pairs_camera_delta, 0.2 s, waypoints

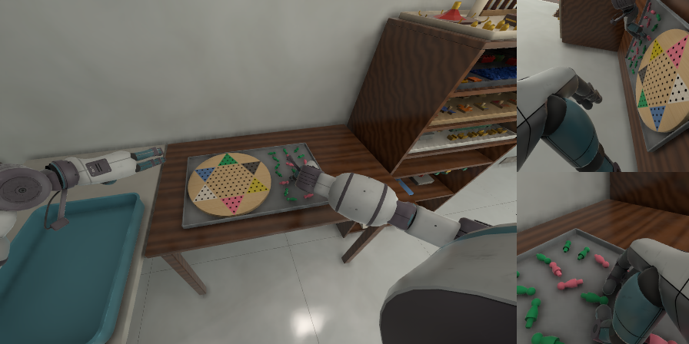R 186 13 921, -33 26 91, 79 -44 42, 8, tips 24 38 133, 26 79 135, 9 54 93. L -372 -18 593, -11 -9 99, -92 39 -7, 119, tips 21 14 152, 30 -130 154, 6 -130 154. Base. Camera 684, 0 -69 -72

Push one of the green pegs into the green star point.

R: position x=+0 y=+0 z=+0 grip=-7 thumb thumb_x=+0 thumb_y=+4 thumb_z=+0 index index_x=+0 index_y=-4 index_z=+0 middle middle_x=+0 middle_y=+0 middle_z=+0 | L: position x=+0 y=-1 z=+0 thumb thumb_x=+0 thumb_y=+0 thumb_z=+0 index index_x=+0 index_y=+0 index_z=+0 middle middle_x=+0 middle_y=+0 middle_z=+0 | base forward=+0 left=+0 turn_left=+0.0
